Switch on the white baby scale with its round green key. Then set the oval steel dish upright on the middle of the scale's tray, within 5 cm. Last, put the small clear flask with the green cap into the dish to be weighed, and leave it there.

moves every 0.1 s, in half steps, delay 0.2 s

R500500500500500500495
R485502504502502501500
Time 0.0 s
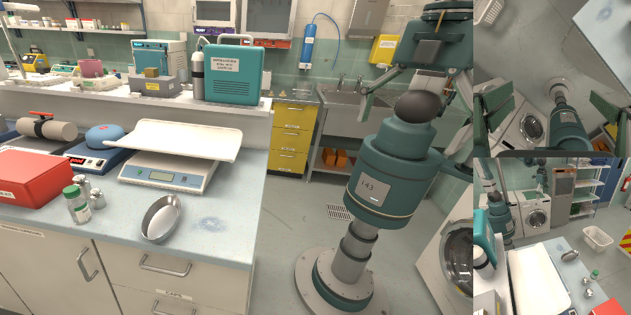C530 R589545364500600500444500583164e685409477

R461508509502504501484
R432514517504508502500
R412516523507512505474
R398520526507512505500
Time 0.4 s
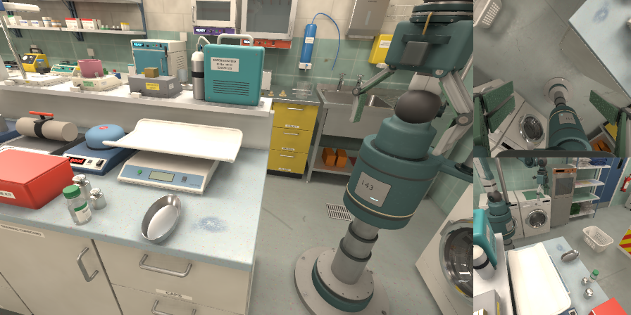C530 R581547367500600501447499585149e682408472

R395520527508512506490
R393520526510514507500
R395520527509514508489
R392520528509512508500
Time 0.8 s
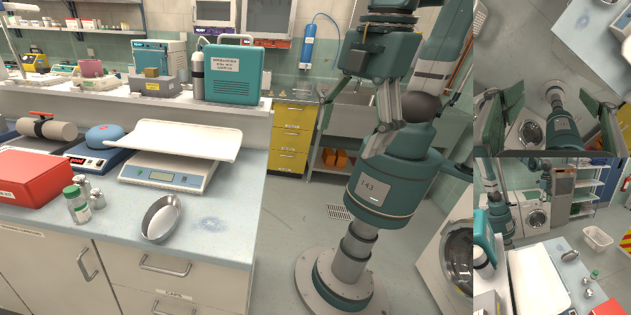C530 R558551372499600506456494589127e670408459

R395520527508512506490
R395520527508512506500
R394520529510512507489
R395520527510512507500
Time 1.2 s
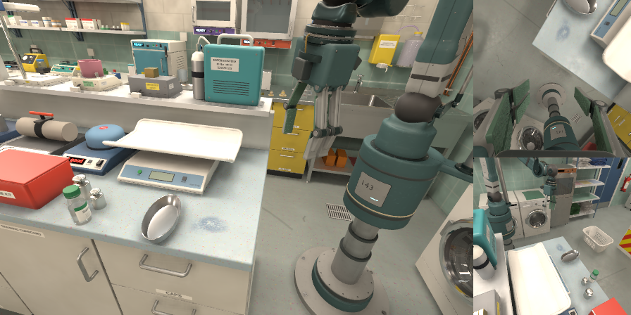C530 R534556378498599511465489593106e654409449

R393520526510514507490
R395520527510514507500
R395520527508512506490
R395520527508512506500
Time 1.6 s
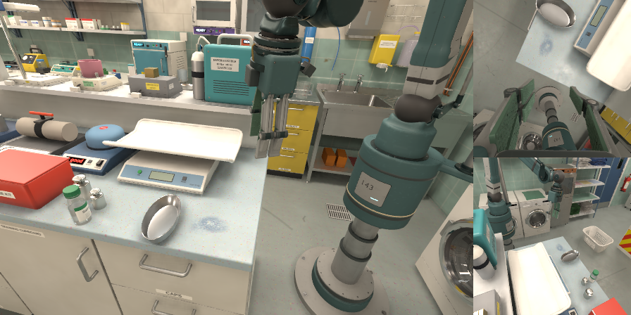C530 R511560384497598518475482595085e636414441

R395520527508512506489
R393520526510512507500
R394520529510512507490
R395520527509512504500
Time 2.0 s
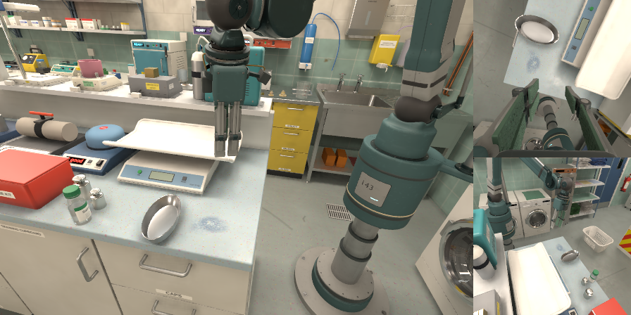C530 R488565390498597524485476596063e617421435

R395520527509512504489
R394520524508512506500
R393520526508512506490
R395522527507512503500
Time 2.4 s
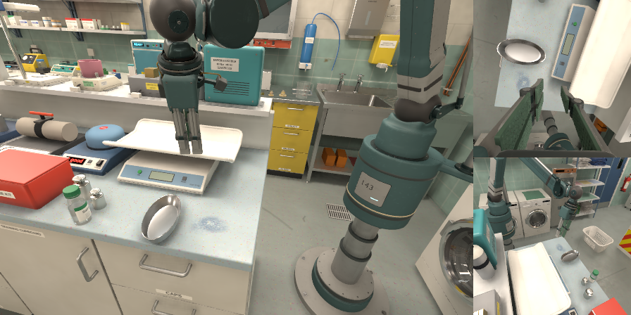C530 R464569396500595530494470595042e598432430

R395522527509512504490
R395522527509510504500
R396520525509510504490
R396524530509512504500
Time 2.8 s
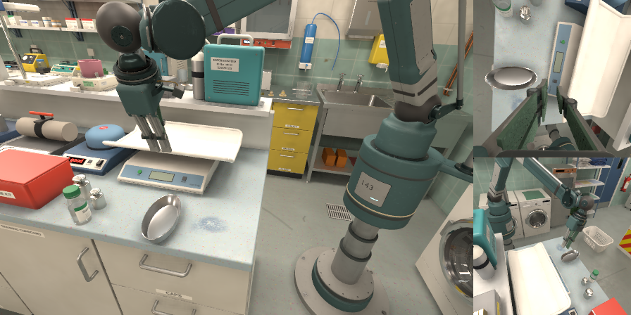C530 R441574402503593535504465593022e579446427

R396528530507512503489
R400536531507510503500
R408544537507510503500
R431548534507506503500
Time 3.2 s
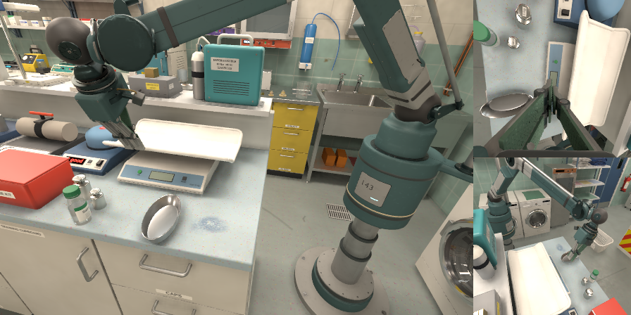C530 R421579408507592540512460591000e564461426

R460546527505502504500
R484530517
R494512508500500504500
hold
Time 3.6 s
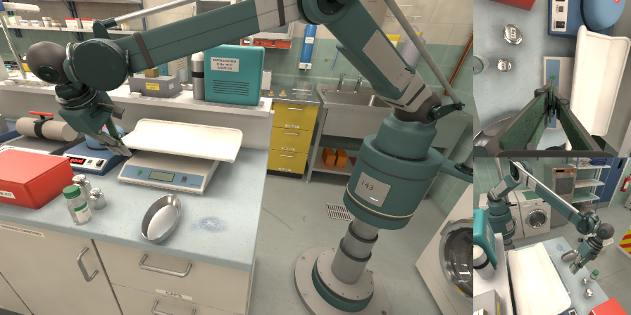C530 R408590415509590543516456589000e550480426

hold
R500504500
R503518508
R506536518
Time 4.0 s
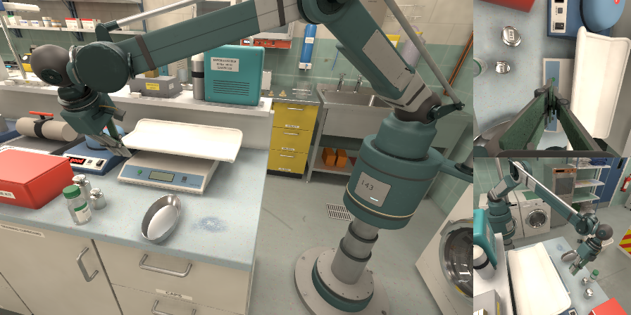C530 R408590415508590543517457589000e551479426

R505556528
R507570534
R508574536
R507568534
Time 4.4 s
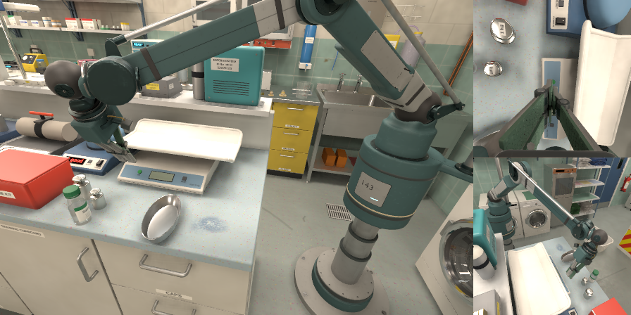C530 R409602421507590543517457589000e549480428

R506554527
R504540517
R503526512
R501520509
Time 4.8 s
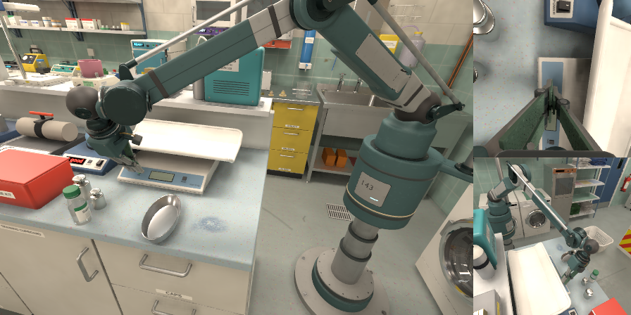C530 R411614427507590543517457589000e547483430

R500510504
hold
hold
R499484493
R497460481500504500505
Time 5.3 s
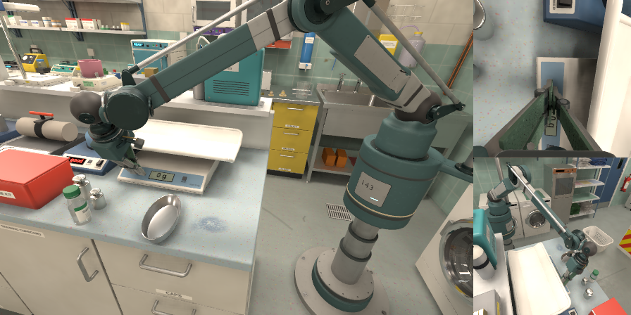C530 R411616428508590543517456588000e546484430

R500446470496514500500
R500446463490526502523
R508452462490534504500
R516462457490536504535
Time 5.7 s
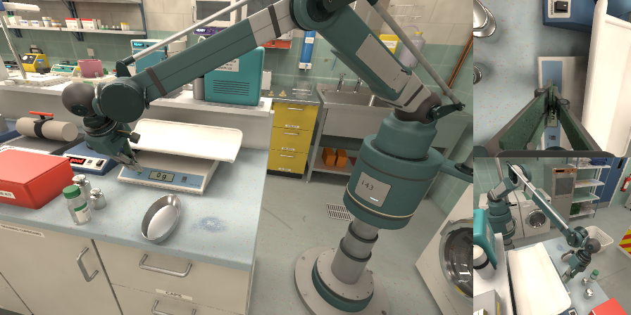C530 R410608423511591540524459588000e547482430

R524474454490536504500
R530482450490536504521
R536490446489536506500
R541496444491536507513
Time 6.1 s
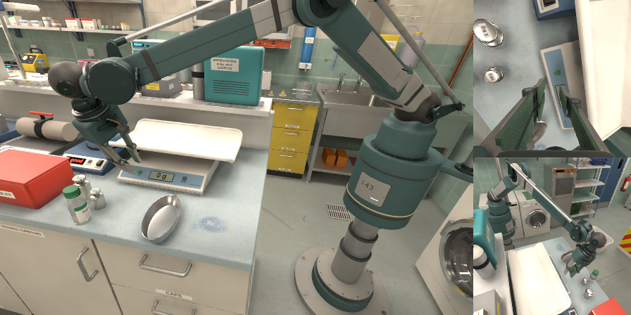C530 R415600413517594529549466581039e550479429

R545498445491536507500
R544500443491536507513
R544500443491536507500
R545500441491536507512
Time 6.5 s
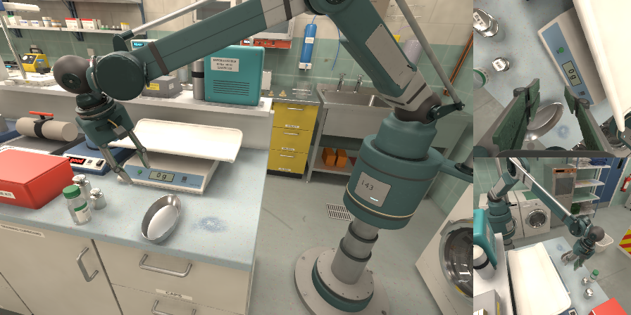C530 R424599401518597518571475566064e556470428

R544498443492536509500
R544500443492536509513
R543500445492534508500
R544502449494534508513
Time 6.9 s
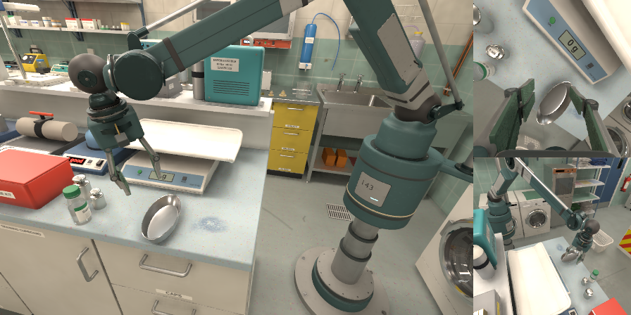C530 R433599390515598510586483548084e562463427

R538508457496536509500
R536514467496536509512
R529524482496534509500
R523528497496532509506
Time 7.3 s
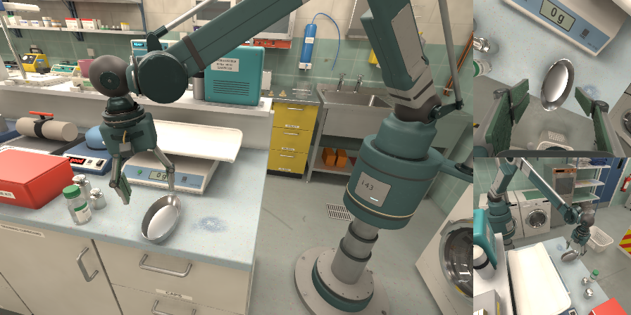C530 R443601378507600503598492519112e572453424

R514528508497526507500
R508522512500518504500
R503512508501510503500
hold
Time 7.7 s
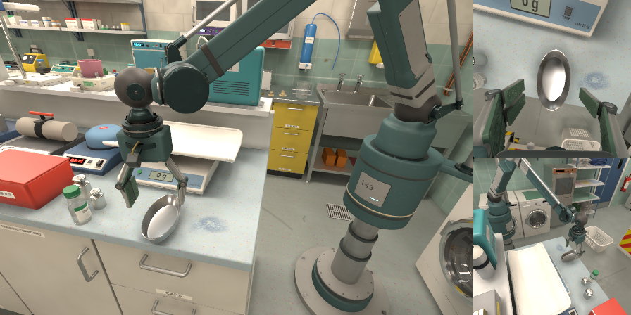C530 R448607377500600500600500497126e575450425

hold
hold
R499518502
R497540501
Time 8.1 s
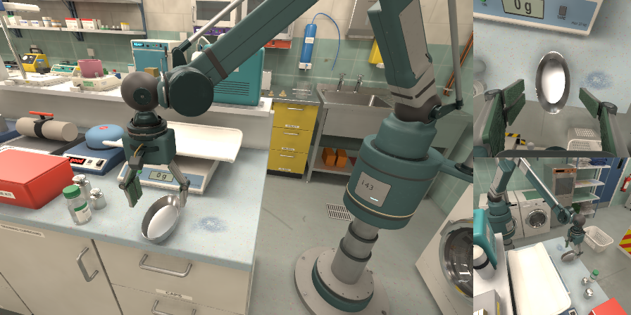C530 R448608378500600500600500494126e575450425

R498556499500498500500
R500562500
R500552500
R500534500
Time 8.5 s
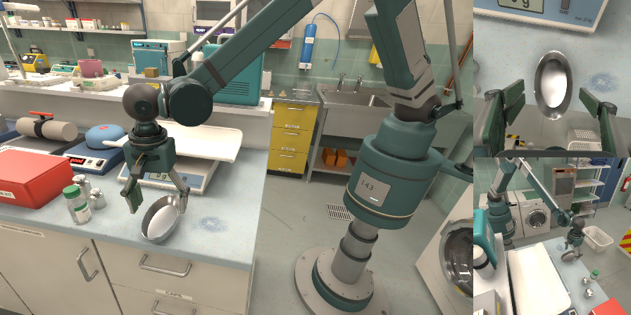C530 R448617378499600500600501495126e570456423

R500516500
hold
hold
R500498500500500500460
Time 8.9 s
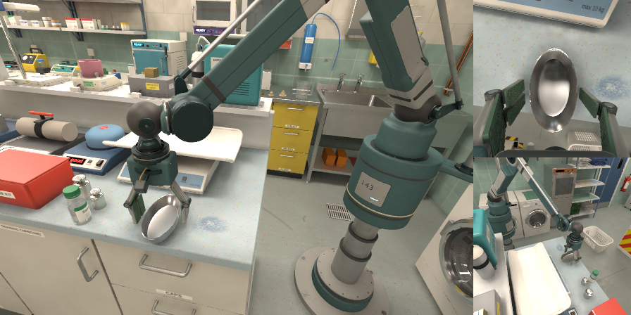C530 R447624378499600500600501495126e568458422

R500500500500500500460
R500500500500500500460
R500500500
hold
R500500500500500500460
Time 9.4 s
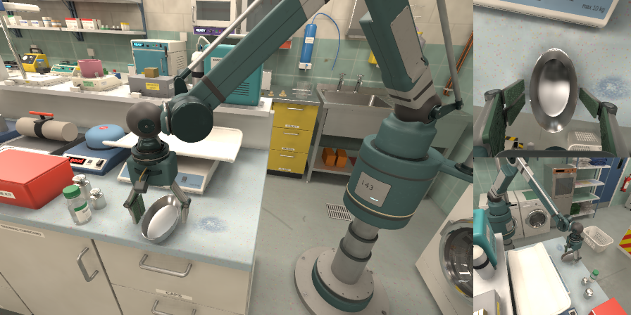C530 R447624378500600500600500495119e568458422

R500500500500500500460
R500500500500500500490
R500500500500500500490
R500500500500500500490
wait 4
R500484500
R500464500
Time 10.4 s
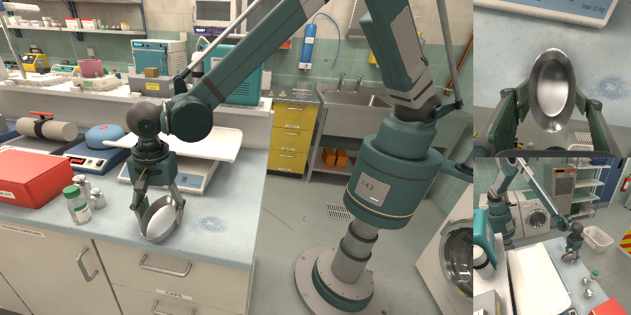C530 R448624378500600500600500495093e568458422

R500440500
R500428500
R500428500
R500442500
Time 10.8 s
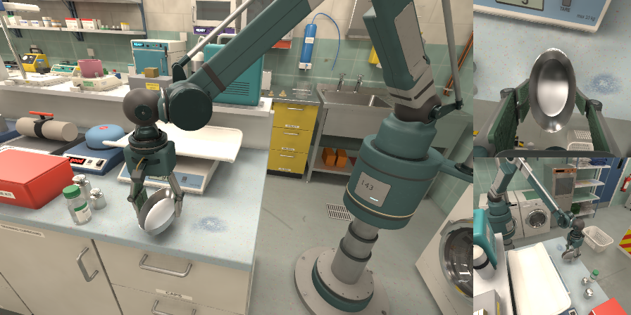C530 R448612378500600500600500495093e573453424

R500468500
hold
hold
R500500500
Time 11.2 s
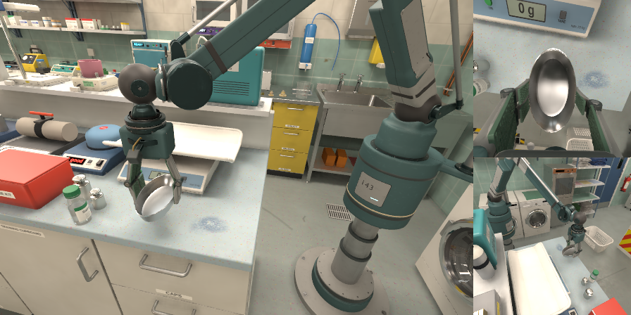C530 R448604378500600500600500495093e576449426

R500494500500498500500
R499474502500490500500
R499450506500480500500
R501436518500472500500
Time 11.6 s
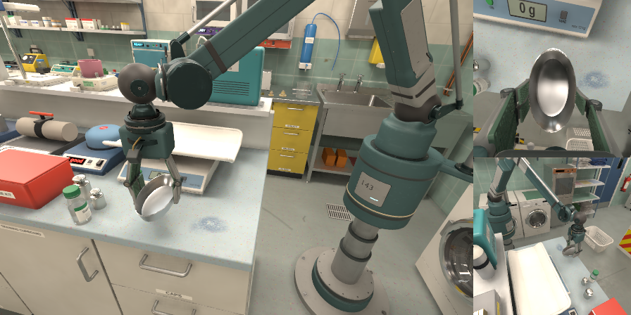C530 R447601378500600500600500498093e577448426

R499434528500466500500
R497444538498464499500
R497454549500466500500
R496466561500466500500
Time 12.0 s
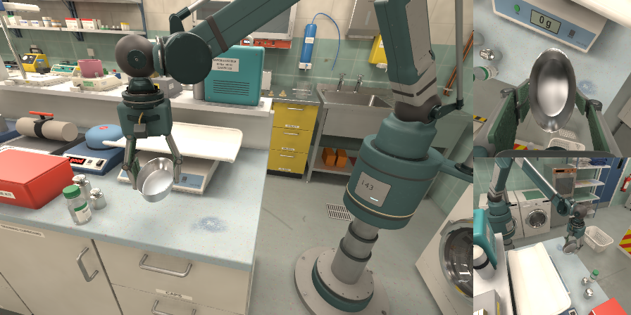C530 R447587384500600500597500524093e582442430

R495476572500466500500
R493488582502466501500
R495494589502466501500
R495498593502466501500
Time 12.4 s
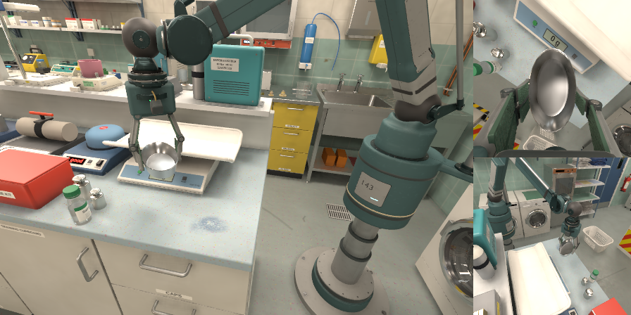C530 R446582400500600499587501549093e585438438

R494500595503466499500
R491500596503466499500
R491500596503464499500
R494500595502464501500
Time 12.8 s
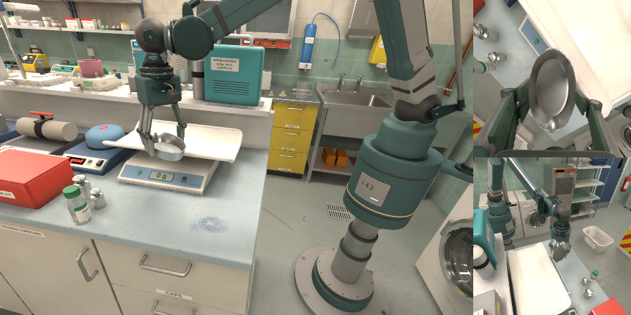C530 R444582421500600499571501571093e585437446

R494500595504466502500
R494498595504466502500
R492500595503466499500
R494502595503466499500
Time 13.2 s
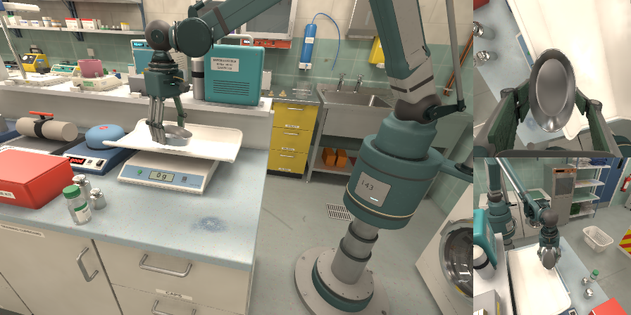C530 R443582442500600499548501588093e585436455

R493510593502466501500
R494534580504472502500
R494564560504478502500
R496572529
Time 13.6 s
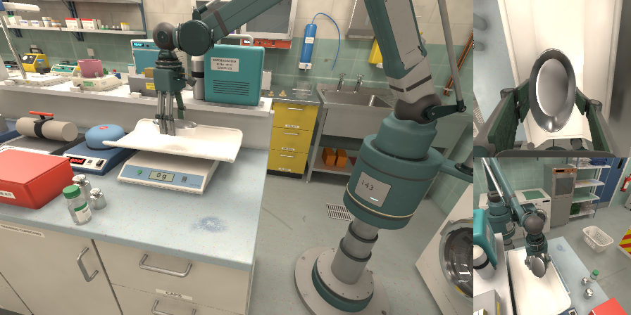C530 R441585463500600498524502597093e583438462

R501562509503498499500
R501544498
R500528500
hold
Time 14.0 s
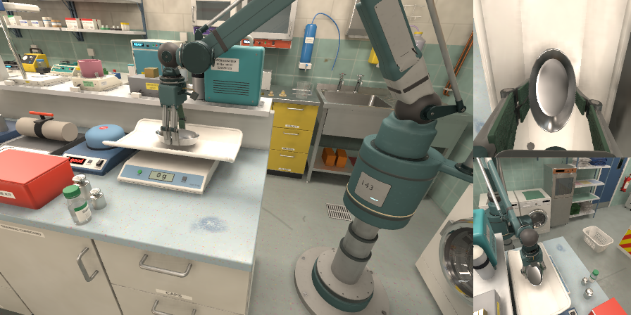C530 R441599467500600500519500598093e576443464

R500502500
hold
hold
R500502500500500500521
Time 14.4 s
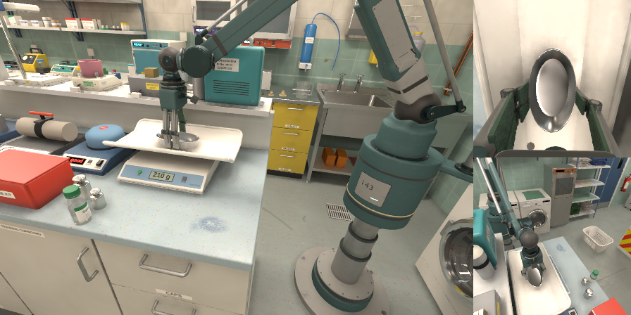C530 R441601467500600500519500598093e576443464

hold
hold
hold
hold
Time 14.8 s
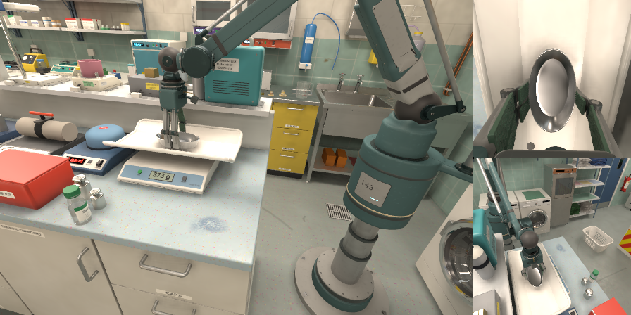C530 R441601467500600500519500598098e576443464

hold
R498496499
R498476499
R499450497500498500500
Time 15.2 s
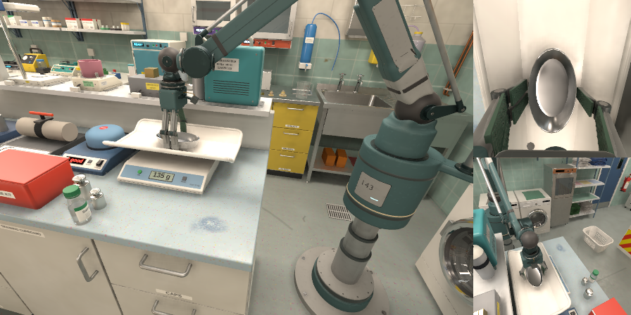C530 R441601467500600500519500598114e576443464

R496424490500496500500
R486412477500494500495
R470434448500488500500
R453466421500480500491
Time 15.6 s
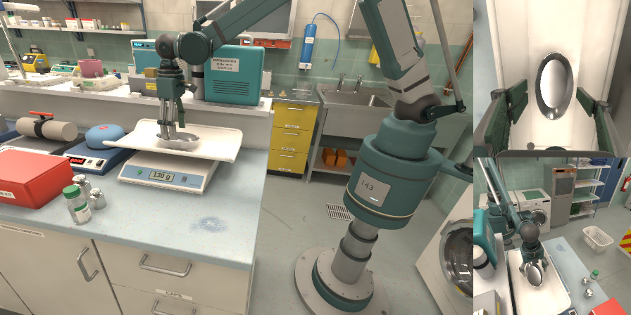C530 R439585464500600500517500599114e581439463

R443488408502478501500
R444498407499476502495
R443504404499476502500
R441506405498476504496
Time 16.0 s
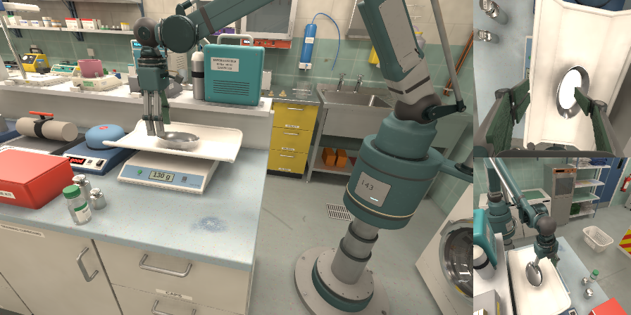C530 R428580446501600501500499600101e575444455

R441506403498476504500
R442504406498476504496
R443506404497476503500
R442506406497476503497
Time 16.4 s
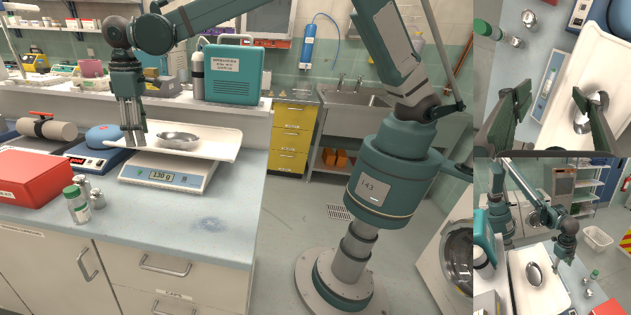C530 R416581424501600501482499598093e565454446

R441506403498476504500
R441504403498476504496
R442506406497476503500
R442508406497476503496
